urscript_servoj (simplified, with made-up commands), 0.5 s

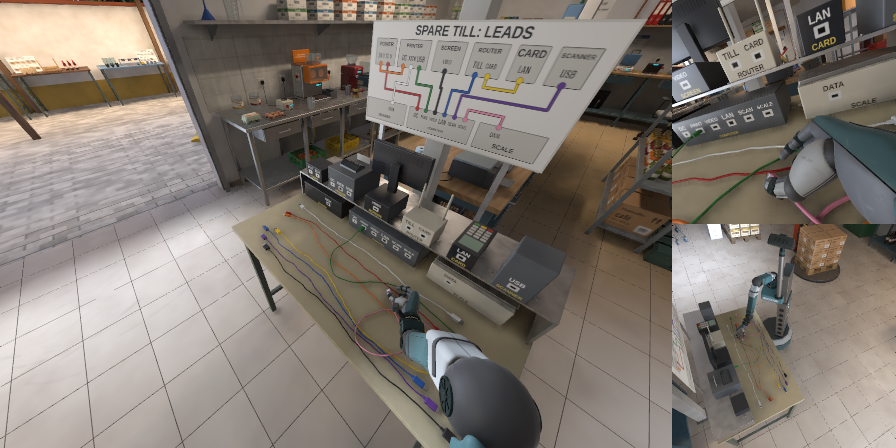R joints -78 61 95 -42 70, 170 702 23, -42 75 -50, 87 49 0, 18, tips 15 24 125, 15 70 125, 6 44 74. Torso joints 657. Base. Head 89 42. Camera -58 257 766, 2 74 -67, 100 -2 0
servoj([-1.3638, 1.0628, 1.6563, -0.7381, 1.2302])
rq_move(206)
set_thumb([0.015, 0.024, 0.125])
set_index([0.015, 0.070, 0.125])
set_middle([0.006, 0.044, 0.074])
set_torso([0.657])
set_base([0.000, 0.000, 0.0000])
set_head([1.5481, 0.7340])

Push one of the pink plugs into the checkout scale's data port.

servoj([-1.3596, 1.0717, 1.6486, -0.7393, 1.2285])
set_index([0.015, 0.070, 0.126])
set_base([0.000, 0.000, 0.0003])
